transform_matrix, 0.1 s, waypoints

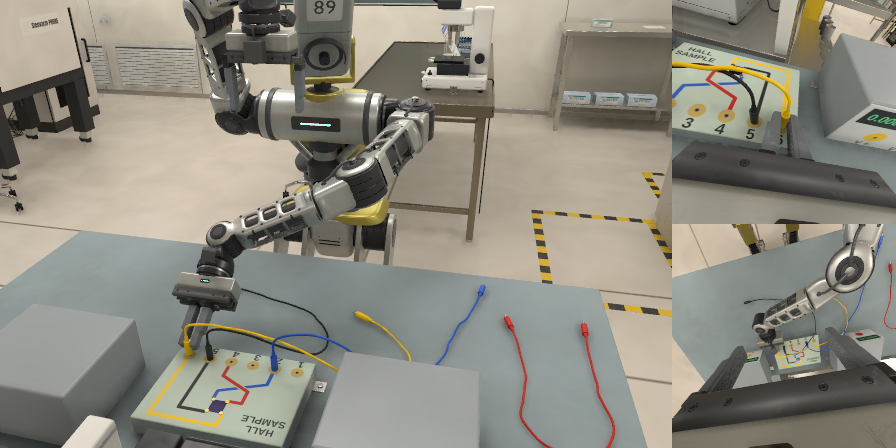R 401 -3 430, 0 0 -100, 0 100 0, 110. L 622 -96 60, 87 0 -50, -1 -100 0, 11. Base. Camera 1293 347 684, -86 -22 -46, -24 97 -2
right matrix: -1.000 -0.001 0.002 0.401 -0.001 1.000 0.000 -0.003 -0.002 0.000 -1.000 0.430; gripper: 0.110
left matrix: 0.500 -0.007 0.866 0.622 -0.005 -1.000 -0.004 -0.096 0.866 -0.003 -0.500 0.060; gripper: 0.011
base: 0.000 0.000 0.000

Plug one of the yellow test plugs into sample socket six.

right matrix: -1.000 -0.001 0.000 0.403 -0.001 1.000 0.000 -0.003 0.000 0.000 -1.000 0.429
left matrix: 0.518 -0.007 0.855 0.621 -0.005 -1.000 -0.005 -0.095 0.855 -0.001 -0.518 0.043; gripper: 0.000
base: 0.000 0.000 -0.001
